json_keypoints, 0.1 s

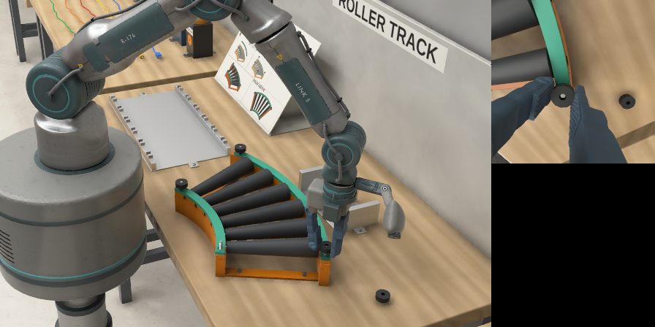R 349 -493 936, 1 0 -100, 43 -90 0, 26. Base. Camera -533 -1235 1838, 56 65 -52, 77 -64 3
{"arm": {"points": [348.3, -493.7, 1056.4, 339.1, -472.4, 936.4, 358.9, -514.4, 936.4]}, "base": [0.0, 0.0, 0.000]}

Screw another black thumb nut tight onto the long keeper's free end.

{"arm": {"points": [342.0, -494.3, 1055.9, 342.4, -484.2, 935.9, 340.9, -504.5, 936.0]}, "base": [0.0, -0.1, 0.000]}
